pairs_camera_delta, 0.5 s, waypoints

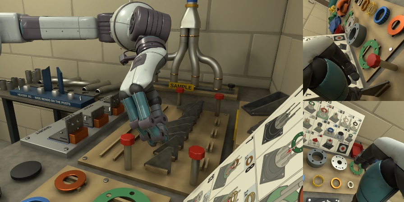R -342 -101 186, -2 94 33, 70 25 -67, 119, tips 21 -14 152, 30 130 154, 6 130 155. L 14 63 436, 38 92 5, 42 -22 88, 14, tips 22 -41 153, 30 -75 155, 6 -75 155. Base. Camera 295, 2 -94 -33

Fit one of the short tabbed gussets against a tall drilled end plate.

R: position x=+0 y=+0 z=+0 | L: position x=-1 y=+47 z=+17 rotation rx=+0.4 ry=+0.6 rz=-0.1 grip=+1 thumb thumb_x=+0 thumb_y=+0 thumb_z=+0 | base forward=+0 left=+0 turn_left=+0.0
